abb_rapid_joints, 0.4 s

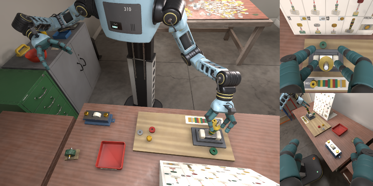R joints -15 61 30 126 -65 77 -129, 388 -236 383, 24 80 -55, 92 -37 -12, 112, tips 19 -66 131, 19 66 131, -19 66 131, -19 -66 131. L joints -14 24 42 109 -142 80 -105, 399 546 168, 53 12 -84, 23 -97 0, 46, tips 19 32 132, 19 -30 132, -19 -27 131, -19 26 131. Torso joints 817. Base. Camera 784 346 775, -59 -26 -76, -34 94 -6
T_ROB_R: MoveAbsJ [-14.9,61.1,29.6,125.6,-64.6,77.2,-128.8], vmax, fine, tool0;
T_ROB_R: g_MoveTo 111.7;
T_ROB_R: Set_thumb [18.6,-65.8,131.2];
T_ROB_R: Set_index [18.6,65.7,131.2];
T_ROB_R: Set_middle [-18.6,65.7,131.2];
T_ROB_R: Set_ring [-18.6,-65.7,131.2];
T_ROB_L: MoveAbsJ [-13.8,23.9,42.3,108.5,-141.9,79.8,-105.1], vmax, fine, tool0;
T_ROB_L: g_MoveTo 45.9;
T_ROB_L: Set_thumb [18.6,31.9,131.8];
T_ROB_L: Set_index [18.6,-30.2,131.7];
T_ROB_L: Set_middle [-18.6,-26.6,131.3];
T_ROB_L: Set_ring [-18.6,26.1,131.0];
Set_torso [817.3];
Set_base [0.0,0.0,0.0];

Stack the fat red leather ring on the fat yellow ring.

T_ROB_R: MoveAbsJ [-15.1,60.9,29.7,125.6,-64.7,77.3,-128.9], vmax, fine, tool0;
T_ROB_L: MoveAbsJ [-24.5,14.7,46.2,123.6,-141.7,81.3,-105.0], vmax, fine, tool0;
T_ROB_L: g_MoveTo 86.0;
T_ROB_L: Set_thumb [18.6,51.5,131.5];
T_ROB_L: Set_index [18.6,-51.0,131.4];
T_ROB_L: Set_middle [-18.6,-51.3,130.8];
T_ROB_L: Set_ring [-18.6,51.2,131.2];
Set_base [-0.1,0.1,0.0];
